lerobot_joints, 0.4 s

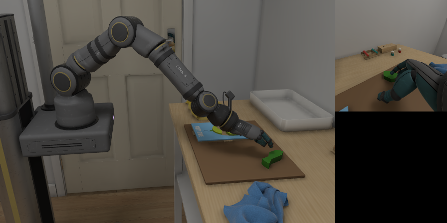R joints 22 47 -7 88 -51 -17 107, 642 -221 55, 60 38 -71, 53 -85 0, 37, tips 12 5 105, 12 73 105, 6 36 62. Torso joints 497. Base. Camera 279 -1014 490, 9 92 -37, 99 -11 -1
{"j1.pos": 21.8, "j2.pos": 46.5, "j3.pos": -7.0, "j4.pos": 88.5, "j5.pos": -51.4, "j6.pos": -16.6, "j7.pos": 106.6, "grip.pos": 46, "thumb_x.pos": 12.5, "thumb_y.pos": 5.0, "thumb_z.pos": 104.5, "index_x.pos": 12.5, "index_y.pos": 73.1, "index_z.pos": 105.4, "middle_x.pos": 5.6, "middle_y.pos": 36.4, "middle_z.pos": 62.3, "t1.pos": 497.1, "forward.pos": 0.0, "left.pos": 0.0, "turn_left.pos": 0.0}

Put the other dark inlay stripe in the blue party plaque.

{"j1.pos": 16.9, "j2.pos": 50.0, "j3.pos": -14.5, "j4.pos": 84.0, "j5.pos": -36.2, "j6.pos": -12.3, "j7.pos": 103.6, "grip.pos": 46, "thumb_x.pos": 12.6, "thumb_y.pos": 4.7, "thumb_z.pos": 104.5, "index_x.pos": 12.5, "index_y.pos": 73.2, "index_z.pos": 105.4, "middle_x.pos": 5.6, "middle_y.pos": 36.4, "middle_z.pos": 62.4, "t1.pos": 497.1, "forward.pos": 0.1, "left.pos": 0.0, "turn_left.pos": 0.0}
